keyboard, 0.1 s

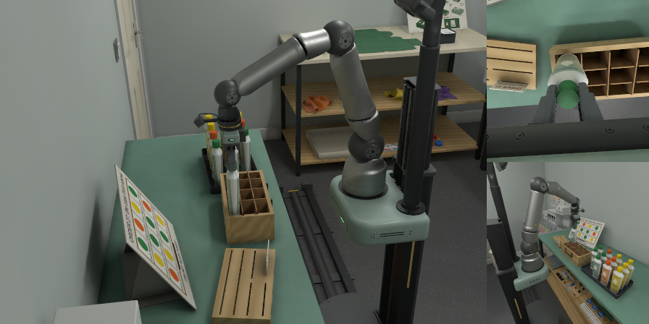R -67 769 1437, 0 100 0, -10 0 99, 28. Base. Camera 1032, -2 47 88, 100 4 0

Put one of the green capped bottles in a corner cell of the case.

> a1 f16 x27
